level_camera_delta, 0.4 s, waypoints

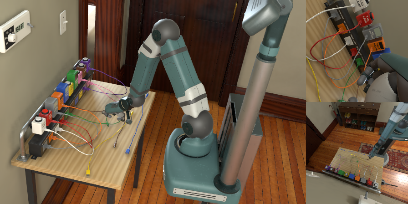R -64 1041 1407, 12 90 42, -96 -1 28, 15, tips 17 26 106, 17 68 108, 6 43 74. Base. Camera 1216, 6 55 83, 99 -11 0

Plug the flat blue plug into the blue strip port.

R495503505500500500500t500500500i500499500m500500500 B501500484
